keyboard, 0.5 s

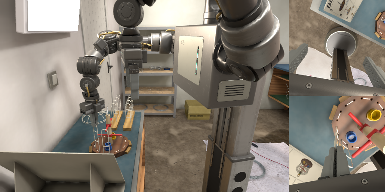R -249 429 793, -1 100 0, 62 1 79, 3. L -39 165 524, 0 100 0, -19 0 98, 110. Base. Camera 1451, 0 34 94, 100 1 0

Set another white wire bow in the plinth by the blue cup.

R> a1 f18 q2 x3
